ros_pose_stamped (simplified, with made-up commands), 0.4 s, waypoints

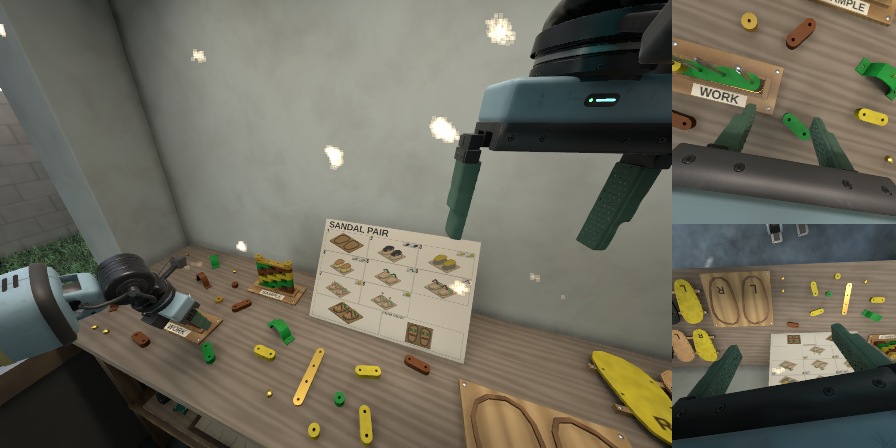R 411 -129 452, 0 0 -100, 0 100 0, 110. L 529 427 95, 38 -5 -92, -16 -99 -1, 66. Base. Camera 194 15 548, 89 15 -43, 16 -99 0
right_pose: {position: {x: 0.4114, y: -0.1288, z: 0.4515}, orientation: {x: 0.001, y: -1.000, z: 0.000, w: 0.001}}
right_gripper: {position: 0.1100}
left_pose: {position: {x: 0.5286, y: 0.4275, z: 0.0953}, orientation: {x: 0.977, y: -0.079, z: 0.196, w: 0.012}}
left_gripper: {position: 0.0664}
base: {forward: 0.0000, left: 0.0000, turn_left: 0.000}

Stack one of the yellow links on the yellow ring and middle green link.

right_pose: {position: {x: 0.4120, y: -0.1291, z: 0.4513}, orientation: {x: 0.001, y: -1.000, z: 0.000, w: 0.001}}
left_pose: {position: {x: 0.5183, y: 0.2838, z: 0.0974}, orientation: {x: 0.980, y: -0.032, z: 0.198, w: 0.001}}
